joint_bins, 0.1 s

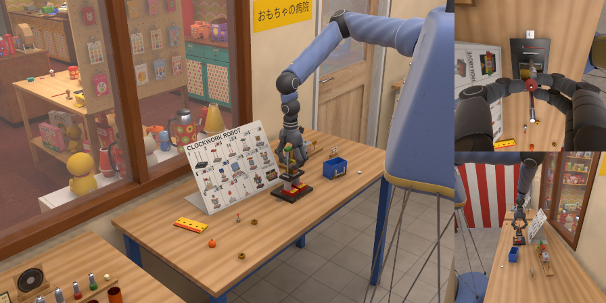R joints 92 46 -117 121 -66 -11 3, 586 -229 133, -2 2 -100, -93 36 2, 14, tips 0 -20 158, 15 17 160, -15 16 160. Torso joints 880. Base. Camera 20 1373 1000, 43 -80 -42, -89 -46 -5

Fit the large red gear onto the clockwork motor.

128 128 128 128 128 128 128 18 128 127 128 128 128 128 128 129 129 128 128 128 128
